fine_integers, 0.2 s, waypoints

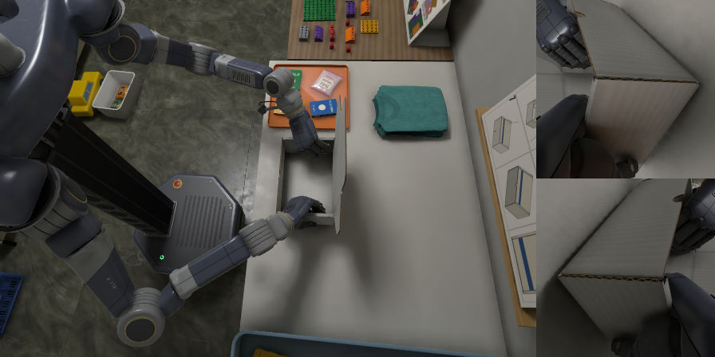R 582 -110 40, 64 -8 -76, 5 100 -6, 4, tips 14 36 124, 21 55 123, 3 55 125, -12 55 121, -27 55 109. L 592 118 46, 64 3 -77, -1 100 3, 4, tips 13 -37 123, 21 -56 125, 4 -56 123, -13 -56 121, -27 -55 109. Base. Camera 547 -346 901, -11 38 -92, 99 9 -8
58243,-10970,4002,407,24430,-956,382,1415,3617,12392,2053,5491,12272,294,5508,12536,-1233,5513,12138,-2726,5549,10911,59173,11768,4572,69,24451,442,387,1262,-3702,12335,2128,-5555,12451,385,-5623,12347,-1271,-5559,12122,-2717,-5518,10915,0,0,0

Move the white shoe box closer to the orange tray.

58277,-10893,3312,404,24442,-944,0,1931,6827,10860,1983,4719,11910,425,4469,12033,-1181,5084,11968,-2730,5533,10907,59179,11816,3892,51,24460,412,0,1691,-6794,10838,1992,-3974,11750,417,-5150,12123,-1171,-5168,12029,-2737,-5341,10827,-1,-1,1
